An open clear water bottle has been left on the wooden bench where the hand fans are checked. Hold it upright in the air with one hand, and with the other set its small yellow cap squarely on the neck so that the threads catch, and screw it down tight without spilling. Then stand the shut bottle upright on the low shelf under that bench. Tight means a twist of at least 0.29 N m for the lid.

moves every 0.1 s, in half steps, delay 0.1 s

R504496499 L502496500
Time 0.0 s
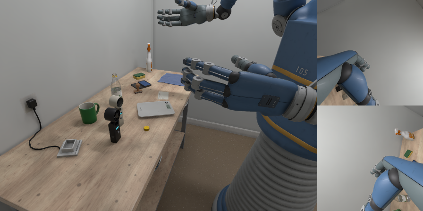C530 R515503535412484455453537580154t526483696i537667699m507668700r478668694e615417487 L543537382458487590591501542154t526517696i537333699m507332700r478331694e619472272

hold
Li502500500m501500500r500517502
R502498502 L504498501i503500500m502500500r500566490
Li504500500m503500500r502593454
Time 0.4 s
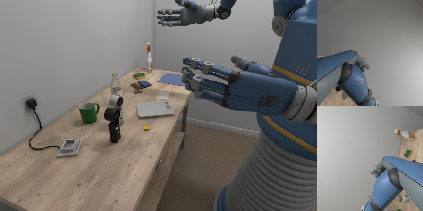C530 R515503535412484455453538580154t526483696i537667699m507668700r478668694e615417487 L543537382458487590591501542154t526517696i539333699m508332700r478360695e619472272

Lm503500500r504577417
Lr504534428
hold
Lr500499490
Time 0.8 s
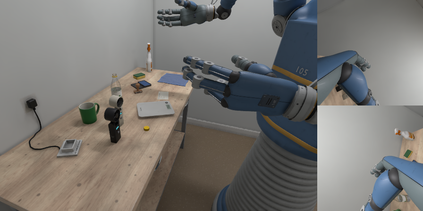C530 R515503535412484455453538580154t526483696i537667699m507668700r478668694e615417487 L543537382458487590591501542154t526518696i541333699m511332700r482436611e619472272

Rt500501500i500499500m500499500r500499500 Lt500499500i500501501m500501500
R497504507t500509502i500491501m500491500r500491500 L495506515496498499500t500491502i500513501m500509500r500500499
R487516515504498499500t500511502i500487501m500488500r500488500 L481518540491494496500t500486502i500515501m500512500
R474532525506496499500t500516501i500487500m500488500r500488500 L467532571484490491500t500486501i500511500m500512500
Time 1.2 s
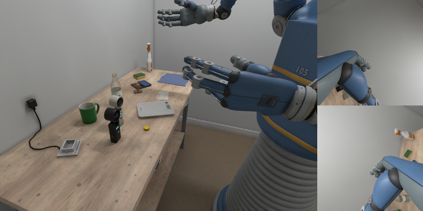C530 R515504535412484455453537580147t527488698i537660700m507662700r478662694e615417488 L542538383458488590590501543147t526513697i541343700m511338700r482435607e618472272

R462546534508494499500i500488500m500488500r500488500e428542540 L455542596477486488500t500492500i500510499m500512500
R456554537508494499500t500509499i500489500m500488500r500488500e421550543 L449550609473486487500i500511500m500512500
R454558537508494499500i500494500m500490500r500490500e420554542 L448554614471484487500i500511500m500512500
R453558533509494496500t500505500i500496500m500495500r500495500e422558539 L448556612469484488500t500497498i500513500m500512500
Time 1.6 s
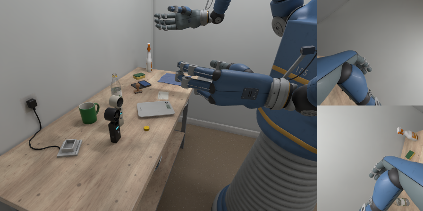C530 R508512540414487451450534580116t527503698i537644700m507646700r478646694e605422494 L534546397451502587587501549119t527501699i541357700m511354699r482435607e604470287

R453560529509494496500i500498500m500499500r500498500e423562535 L449554609467484488500t500490500i500512500m500512500
R450564524511494496500t500510501i500494501m500498500e424566531 L449556607465484486500t500488500i500512500m500512500
R447570520511494496500t500503500i500498500m500499500e424572529 L444558604465484486500t500488500i501512500m500512500
R440576517513492495500t500499500i500501500m500499500e425578524 L442560601463484485500t500489500i500512500m500512500
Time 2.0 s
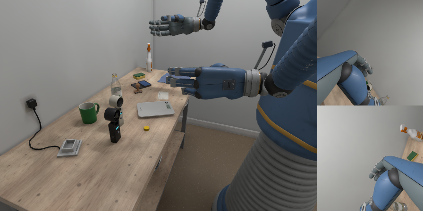C530 R499523545416491447447530579104t527511698i537639700m507642700r478643694e593432502 L524557416444521580582505557094t527491698i541373700m511370700r482435607e590468313

R437582514513492495500e424584520 L439562599461486485500t500489500i500512500m500512500
R432588509515492495500e426590516 L441562595457486486500t500489500i500505500m500511500
R431590503515492495500e429594511 L441562588454488484500t500489500i500505500m500505500
R430594497517492493500e434596504 L443562578454488484500t500489500m500504500
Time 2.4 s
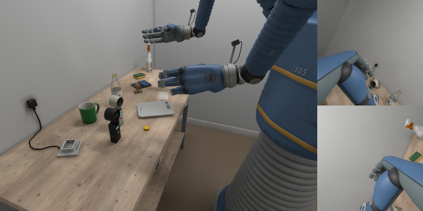C530 R486540547420498440442524578108t526508698i537641700m507642700r478643694e578449508 L511572434440546566578513562064t527475698i542385700m511385700r482435607e583466345

R429596491517492493500e437598500 L444562570454490484500t500489500i500502500
R428598485519492492500e440600495 L446562559454492484500t500498500i500502500m500503500
R426598477519490494500e444604492 L448560548454496484500t500493499i500505499m500505499r500500497e500522610
R427602471519490492500e449604487 L450558538454498484500t500499500i500501500m500501500r499500500e489542571
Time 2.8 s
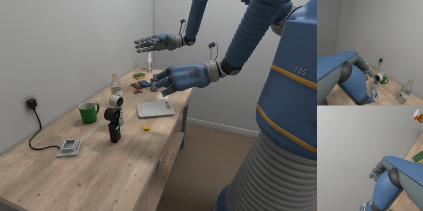C530 R475556546424506436438519576108t527508698i537641700m507642700r478643694e570460508 L503583443442564551576520561053t527467698i541388700m511388700r482435606e583466362

R428602465519490492500e452606485 L455558529456500482500t500491499i500502499m500502499r500500498e478564535
R431602458521490492500e457604480 L457558518457504480500t500499500i500497500m500497500r500500502e473570519
R432600454521490494500e463604476 L461560507459506477500e471576508
R434598453523490494500e467602474 L463560499461510477500i500497501e477568506
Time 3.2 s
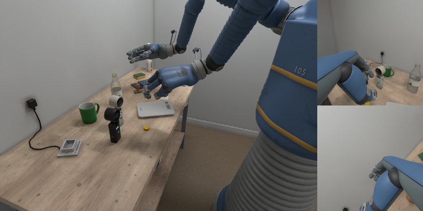C530 R462576540430517430431512572108t527508698i537641700m507642700r478643694e561481506 L494596447452583529580527554048t527462698i541388699m511388699r482436606e581475372

R438596451523490492500e472600473 L468562494465510474500e479566506
R444590450523490492500e477594474 L471560489468512471500e477570496
R448586449523490492500e481588475 L475560484469512467500e477572496
R454576452521490494500e485582476 L478560480473510466500e480572502
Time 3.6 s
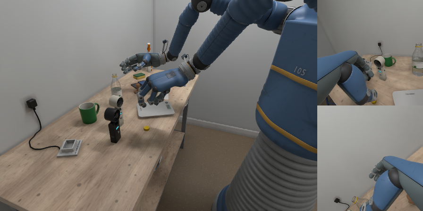C530 R453592534436526428426507567108t527508698i537641700m507642700r478643694e558492504 L491607446467593515586524545050t527463698i542387700m511387699r482435607e578482372

R461566454521490494500 L480558481479510465500
R471554463519490494500 L485552487484508468500
R478540470517492495500 L490544490489508472500
R485528476514494497500 L495536493491504475500
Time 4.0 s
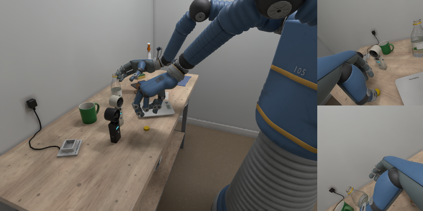C530 R446604527443536426422503562108t527508698i537641700m507642700r478643694e556503500 L488618443488599504592510538050t527463698i542387700m511387699r482435607e576491372

R492520481512496498500 L495528495494502481500
R495512487508498499500 L497520494498502488500
R499504492 L499508496499502494500
R501498496
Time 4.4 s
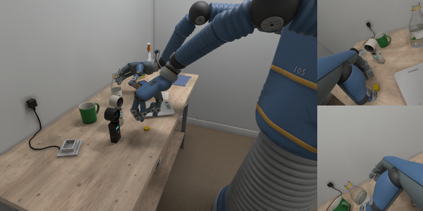C530 R444609525446541427420500560108t527508698i537641700m507642700r478643694e555507499 L488623442500600500593500536050t527463698i542387700m511387699r482435607e575498374

hold
hold
hold
hold
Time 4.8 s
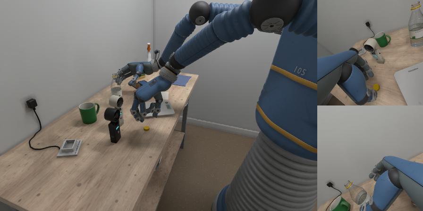C530 R444609524445542427420500560108t527508698i537641700m507642700r478643694e555507498 L488623442500600500593500536050t527463698i542387700m511387699r482435607e575499373

hold
R506494497 L506496497
R506492497 L506494497
hold
R506492497
R504494497
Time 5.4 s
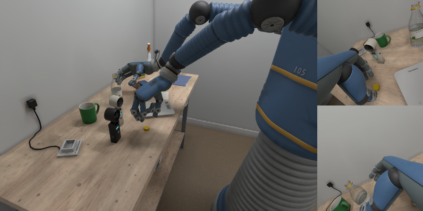C530 R444608524445542427420500560108t527508698i537641700m507642700r478643694e555506498 L488623442500600500593500536050t527463698i542387700m511387699r482435607e575498373

L504496497
hold
R504496497t500501500i500499500m500498500r500498500
R497502484t500509500i500491500m500490500r500490500 L501506494
R485512464t500502500i500499500m500499500r500494500 L494520491
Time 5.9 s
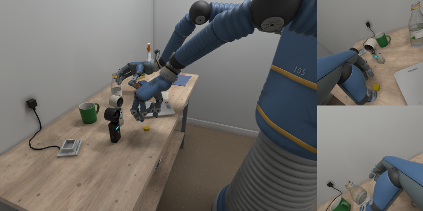C530 R444608524445542427420500560103t527510698i537639700m507639700r478640694e555506498 L488623442500600500593500536050t527463698i542387700m511387699r482435607e575499373

R471520444i500500499m500499500r500499500e498542480 L492536487
R465526435502500500500t500503500i500496500m500495500r500496500e498548476 L492544489
R466526439t500503500i500495500m500495500e498550478 L494544491
R469524445t500504500i500494500m500495500e497550484 L499538494
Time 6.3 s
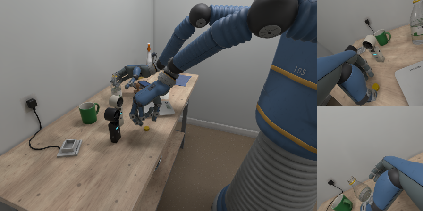C530 R439613515446542427420500559094t527514698i537634700m507633700r478633694e555511494 L486630440501600500593499536050t527463698i542387700m511387699r482435607e574504374

R476518458t500504500i500497500m500498500e498544490 L502532498
R481512465500500500500m500498500e499542496 L504524499e501540514
R489508476t500501500 L504516499500498502500
Rt500508500i500494500m500496500
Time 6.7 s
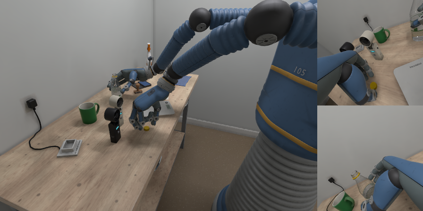C530 R435616509446542427419500559088t527517698i537631700m507631700r478632694e555514492 L486635440501600500593499536050t527463698i542387700m511387699r482435607e574508375

Rt500501500i500499500m500499500 L503500495
R504498497i500501500
Rt500498500
Rm500501500
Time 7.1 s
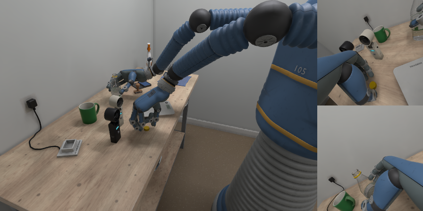C530 R434617508446542427420500559085t526519698i537630700m507630700r478632694e555515491 L486636440500600500593500536050t527463698i542387700m511387699r482435607e574508375

hold
R504496497 L502500498500502500500
L502504500
L504508497
L504508499
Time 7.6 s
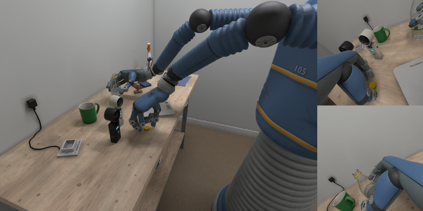C530 R434617508446543427420500560085t526519698i537630700m507631700r478632694e555515491 L486637440500600500593500536050t527463698i542387700m511387699r482435607e574509375

L504510499
L504510499
L504512497
L504512497
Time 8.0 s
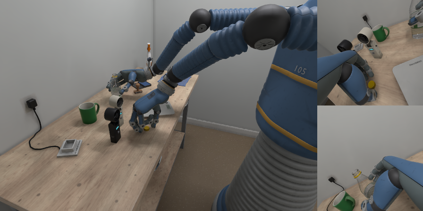C530 R434617508446542427420500560085t526519698i537630700m507631700r478632694e555515491 L485639440500600500593500536050t527463698i541388700m511387699r482435607e574511376

L506496497
hold
Lt499500501
hold
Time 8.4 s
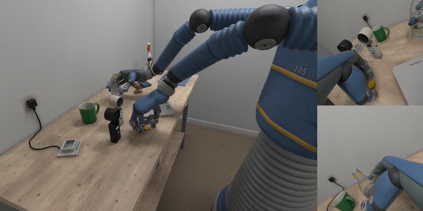C530 R434617508446543427420500559085t526519698i537630700m507631700r478632694e555515491 L486639440500600500593500536050t527463698i541387700m511387699r482435607e574510375

hold
hold
R504494497t500505500i500495500m500495500r500495500 Lt500494500i500506500m500504501
hold
Ri500495500m500495500r500495500 Lt500493499i500506500m500505500
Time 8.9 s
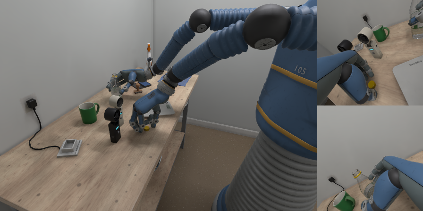C530 R434617508446542427420500560081t527521698i537628700m507628700r478629694e555515491 L486639440500600500593500536045t527461699i542390700m511389700r482435607e574510375

Rt500504500i500495500m500495500r500495500 Lt500494500i500506500m500506500
Rt500504500i500495500m500495500r500495500 Lt500495500i500506500m500506500
Rt500504500i500495500m500495500r500495500 Lt500495500i500506500m500505500
Rt500504500i500495500m500495500r500495500 Lt500494500i500506500m500506500
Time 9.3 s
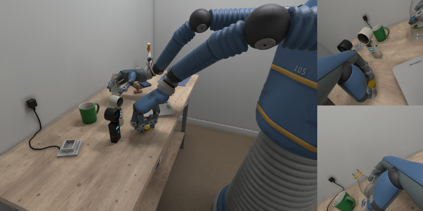C530 R434617508446542427420500559071t527526698i537622700m507622700r478624694e555515491 L486639440500600500593500536033t527455699i542397700m511395700r482435607e574510375

Rt500504500i500495500m500495500r500495500 Lt500494500i500506500m500506500
Rt500504500i500495500m500495500r500495500 Lt500494500i500506500m500506500
Rt500505500i500495500m500495500r500495500 Lt500498499i500501499m500506499
Rt499500500i500495500m500499500r500495500 Li500500499m500502500
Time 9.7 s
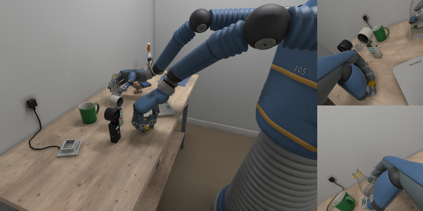C530 R434617508446542427420500559060t527530698i537616700m507616700r478618694e555515491 L486639440500600500593500536023t527452699i542403701m511402700r482435607e574510375

Rt500502500i500499500m500499500r500493500 Lt500492498i499504499m500501499r500500499
Rt500509498i500497499m500498499 Lt500488498i499507499m500502499r500500495
Rt501518496i500493498m500495498 Lt501485497i499508498m500504498
Rt501523496i500489498m500493498r500497499 Lt501487497r500500495
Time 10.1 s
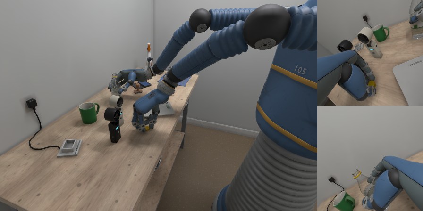C530 R434617508446542427420500559057t527531698i537613700m507615700r478611694e555515491 L486639440500600500593500536021t526450699i542404700m511403700r482435604e574510375

Ri500489498r500496499 Lm500505498r500500495
Ri500488497m500492498
Rt500519496 Lr500499496
Ri500488498 Lr500499496
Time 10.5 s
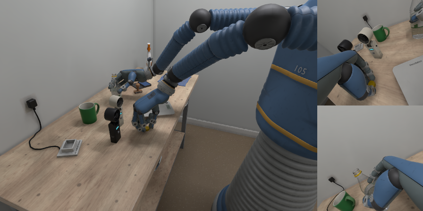C530 R434617508446542427420500559052t528535698i537612699m507613699r478609694e555515491 L486639440500600500593500536020t526450699i542404700m511404700r482435598e574510375

Ri500489498r500497499
Lt502488497r500499496
hold
R504492497 L504496497r500498497
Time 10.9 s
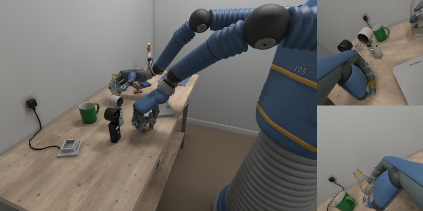C530 R434617508446542427420500560051t527535697i537611699m507612699r478609693e555515491 L486639440500600500593500536020t526450699i542404700m511404700r482434593e574510375

R509476494 L505480495
R516456489 L506462489500498502500r500498498
R530442478 L508440478500488502500
R547436467 L510426468500474500500
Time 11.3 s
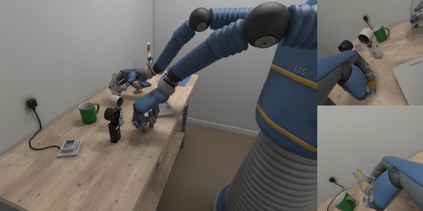C530 R435615508446542427420500560051t527535697i537611699m507612699r478609693e555512490 L486637440500600500593500536020t526450699i542404700m511404700r481432591e574508375

R564442453500500500500e509448451 L516414456500462498500
R578448440e513452439 L519406448500456498500
R593456430 L523400439500456498500
R601462420 L524398434500456498500
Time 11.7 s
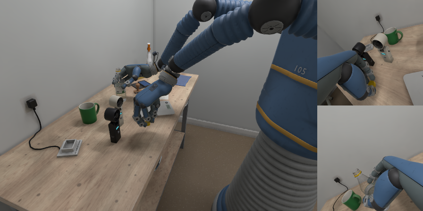C530 R445605500444543429421500561051t527535697i537611699m507612699r478609693e558497476 L488622432499600501583501555020t526450699i542404700m511404700r481431590e574496371

R606466415 L528398434499458496500
R608472413e520448466 L528400434499460496500
R610476412e517440493 L529402436499462496500
R607478411e516436509 L531406439499464496500
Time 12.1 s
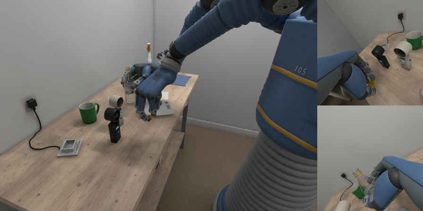C530 R461600489444543430422499562051t527535697i537611699m507612699r478609693e562489467 L491608423498600501570500572020t526450699i542404700m511404700r481431590e576487367

R607478409e513436526 L532408443497466496500
R604480405e515446513 L535408447497466496500
R604480403e512450522 L535408449497466496500
R603480401e514460510 L536410453499466496500
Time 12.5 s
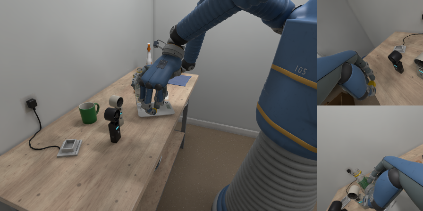C530 R478598475443543430422499563051t527535697i537611699m507612699r478609693e566477467 L496593413499600501554500584020t526450699i542404700m511404700r481431590e578477361

R601480399e510462521 L537412456500466498500
R599480398e510472512 L539412460500466498500
R596478396e507472525 L541412468498466498500
R594476397e511474506 L544412473497466496500
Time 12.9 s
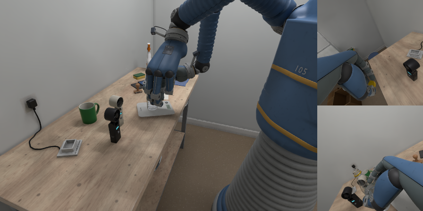C530 R496595456443543430422499562051t527535697i537611699m507612699r478609693e570467467 L503576405498600501534499594020t526450699i542404700m511404700r481431590e582467357

R590474393e509480504 L548414483499466496500
R587472392e509482502 L549414491499466496500
R579468389496496501500e511484496 L551416501499466496500t503488497
R571466391t499518497r500497499e506486509 L551420509499466496500e515476538
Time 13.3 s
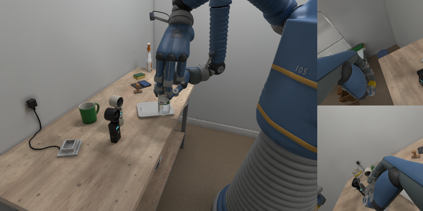C530 R511591439444544430422499562051t527535697i537611699m507612699r478609693e573463465 L510563402498600501515499599020t526450699i542404700m511404700r481431590e585460357

R560464397e507484507 L551428521499468496500e520472553
R552464407 L548434530500470498500e519476557
R539462417 L546444536500472498500
R529464427e510484500 L542452537500476498500
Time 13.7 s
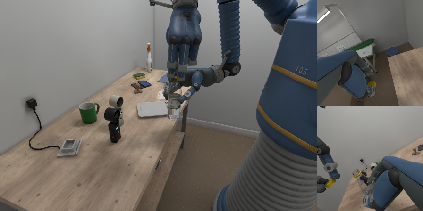C530 R521586423443543430422500563051t526535698i537611699m507612699r478609693e576459462 L518551406499600501496499600020t527450699i542404700m511404700r481431590e590454364

R521470439e496492523 L537462536500480498500
R513474451e491496530 L530470531500484498500
R508480468e492498522 L521482523500490498500
Re494500513 L510488512
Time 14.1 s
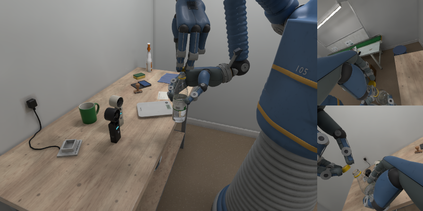C530 R524582414444543429422500562051t526535698i537611699m507612699r478609693e576457464 L523545411499600500484500599020t527450699i542404700m511404700r481431590e591453369

L507494503
hold
hold
hold
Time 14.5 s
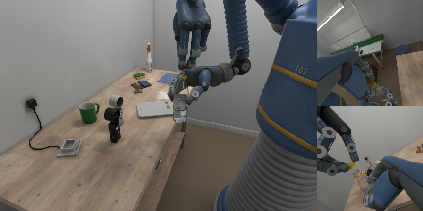C530 R524581412445542428421500561051t526535698i537611699m507612699r478609693e576457465 L524544413500600500483500599020t527450699i542404700m511404700r481431590e591453370

L506498497
L506502497
Rt501520496i500490498m500495499 L506508497
L507510497
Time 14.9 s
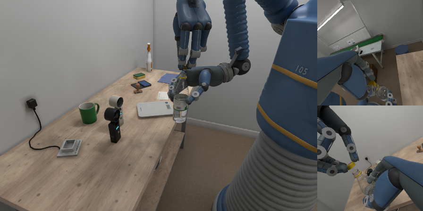C530 R524581412445542428421500561051t526535698i537611699m507612699r478609693e576457465 L524545413500600500483500599020t527450699i542404700m511404700r481431590e591453369

L505512495
L506512497
L504512497
L504512497
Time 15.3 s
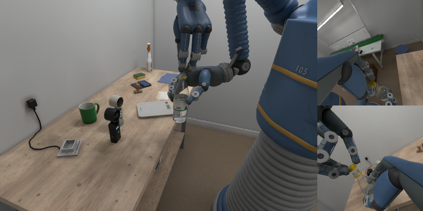C530 R524581412445542428421500561051t526535698i537611699m507612699r478609693e576457465 L524547412500600500483500599020t527450699i542404700m511404700r481431590e590454369

L504512497
L504510497
L504508497
L504508497
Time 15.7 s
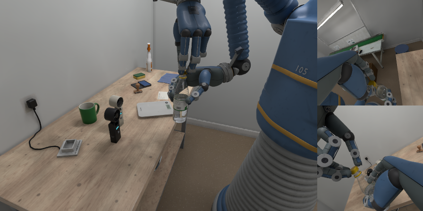C530 R524581412445542428421500561051t526535698i537611699m507612699r478609693e576457465 L524550412500600500483500599020t527450699i542404700m511404700r481431590e590455369

L504508499
L504508499
L504506499
L504506497
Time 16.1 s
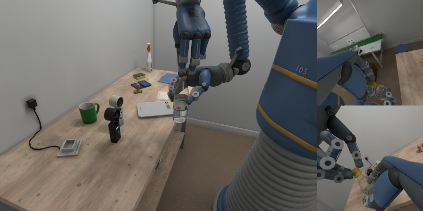C530 R524581412445542428421500561051t526535698i537611699m507612699r478609693e576457465 L524551412500600500483500599020t527450699i542404700m511404699r481431590e589456369

L504496497
R504494499
hold
R504496499
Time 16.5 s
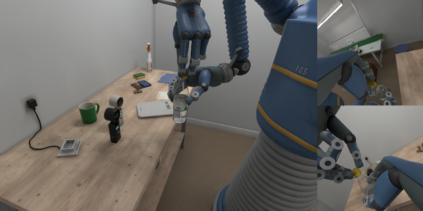C530 R524581412445542428421500561051t526535698i537611699m507613699r478609693e576458465 L524551412500600500483500599020t527450699i542404700m511404699r481431590e589456369

hold
hold
L504498497500528500500
L504498497500558500500
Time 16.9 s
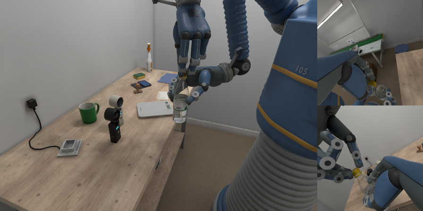C530 R524581412445542428421500561051t526535698i537611699m507612699r478609693e576458465 L524551412500600500484500599020t527450699i542404700m511404699r481431590e590455368

L506498497500580502500
L506496497500588502500
L506496497500588502500
L504496499500588500500
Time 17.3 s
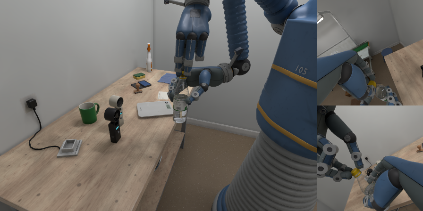C530 R524581412445542428421500561051t526535698i537611699m507612699r478609693e576458465 L524551412500600500528500596020t528450699i542404700m511404699r481431590e594447358

L504498499500588500500
Rt502519496 L502498500500588500500
L504498499502588500500
L504496499502588500500
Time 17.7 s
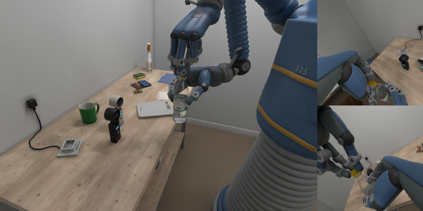C530 R524581412445542428421500561051t526535698i537611699m507613699r478609693e576458465 L524552412500600500568500573020t528450699i542404700m511404699r481431590e596444346

L506498497502588500500t500488497
L504498497502588502500
L504498497502588502500
L504498499502588502500
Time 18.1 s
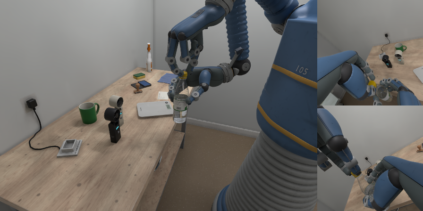C530 R524581412445542428421500561051t526535698i537611699m507612699r478609693e576458465 L524552412500600499597500523020t527450698i542404700m511404699r481431590e600446322

L504498499502588502500
L502498500504588499500
L500498498504584501500
L500498498504578501500
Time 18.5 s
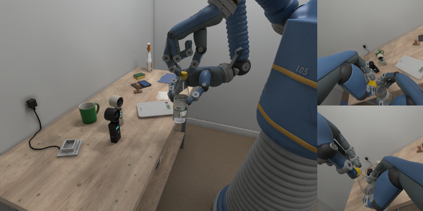C530 R524581412445542428421500561051t526535698i537611699m507613699r478609693e576458465 L525552412500600499598500478020t527450698i542404700m511404699r481431590e602452309

L500498500504574501500
L500498502504570499500e477600441
L500498502504564499500e466618451
L500498500504544499500
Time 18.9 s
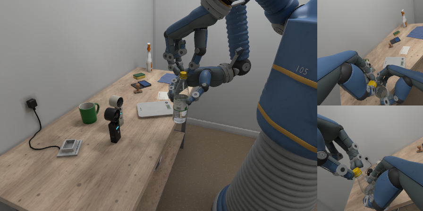C530 R524581412445542428421500561051t526535698i537611699m507613699r478609693e576458465 L525552412500600499574500433020t527450698i542404700m511404699r481431590e600468294

hold
hold
hold
hold
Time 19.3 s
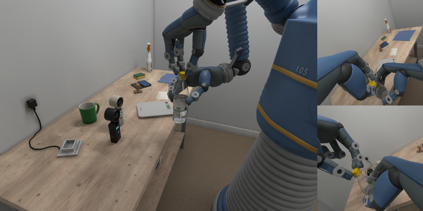C530 R524581412445542428421500561051t527535698i537611699m507612699r478609693e576458465 L524552411500600501564501423020t527450698i542404700m511404699r481431590e598474292

hold
hold
hold
L503500506
